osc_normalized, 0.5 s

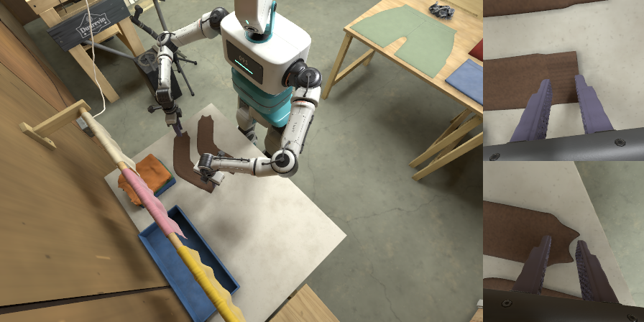R 440 -208 32, 6 8 -99, -60 -79 -11, 35. L 505 134 32, 4 -10 -99, -32 94 -10, 33. Base. Camera 640 562 1152, -26 -33 -91, -74 68 -4

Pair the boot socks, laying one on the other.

[-0.001, 0.010, -0.020, 0.000, 0.000, 0.000, 0.45, -0.004, 0.012, -0.018, -0.001, 0.006, 0.000, 0.48, 0.000, 0.000, 0.000]
